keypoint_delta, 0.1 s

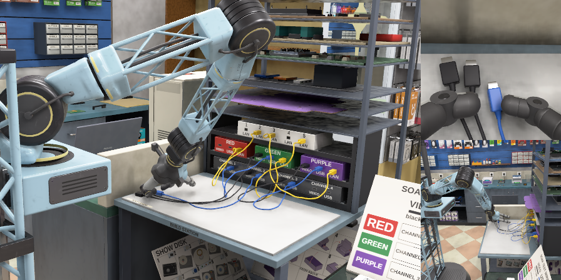R -159 552 1610, -34 75 57, 74 -16 65, 21, tips 0 -23 158, 30 122 159, 0 21 160, -30 125 157. Base. Camera 579, 1 23 97, 100 -3 0

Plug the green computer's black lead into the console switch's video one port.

R509503512495501497502500503t500500500i500505495m500500500r500500500 B500500500
